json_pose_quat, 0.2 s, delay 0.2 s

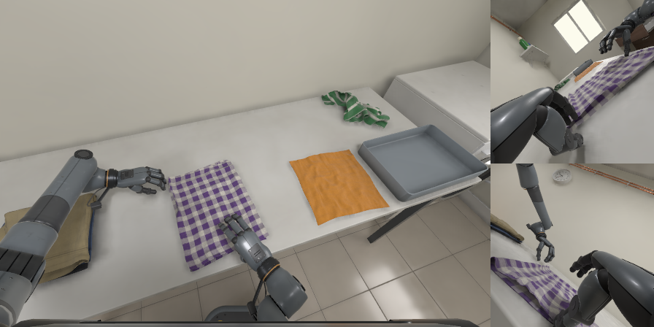R 355 40 851, 58 46 -67, 53 42 74, 81, tips 17 -2 124, 28 96 125, 6 96 125, -17 96 121. L 540 321 831, 14 -42 -90, -28 85 -44, 25, tips 16 -25 124, 25 -67 124, 6 -66 124, -14 -67 121. Base. Head 0 52. Camera 125 0 1504, 62 0 -78, 0 -100 0
{"right": {"position": [0.355, 0.040, 0.851], "rotation": [0.178, 0.398, 0.824, 0.363], "gripper": 0.081, "thumb": [0.017, -0.002, 0.124], "index": [0.028, 0.096, 0.125], "middle": [0.006, 0.096, 0.125], "ring": [-0.017, 0.096, 0.121]}, "left": {"position": [0.540, 0.321, 0.831], "rotation": [0.038, -0.154, 0.961, -0.225], "gripper": 0.025, "thumb": [0.016, -0.025, 0.124], "index": [0.025, -0.067, 0.124], "middle": [0.006, -0.066, 0.124], "ring": [-0.014, -0.067, 0.121]}, "base": [0.000, 0.000, 0.000], "head": [-0.001, 0.902]}

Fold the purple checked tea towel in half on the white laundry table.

{"right": {"position": [0.355, 0.040, 0.848], "rotation": [0.179, 0.398, 0.824, 0.363], "gripper": 0.089, "thumb": [0.017, -0.008, 0.122], "index": [0.028, 0.095, 0.125], "ring": [-0.017, 0.097, 0.121]}, "left": {"position": [0.521, 0.321, 0.883], "rotation": [0.026, -0.155, 0.976, -0.154], "gripper": 0.026, "thumb": [0.017, -0.024, 0.123], "index": [0.025, -0.069, 0.124], "middle": [0.006, -0.069, 0.124], "ring": [-0.014, -0.069, 0.121]}, "head": [-0.003, 0.902]}
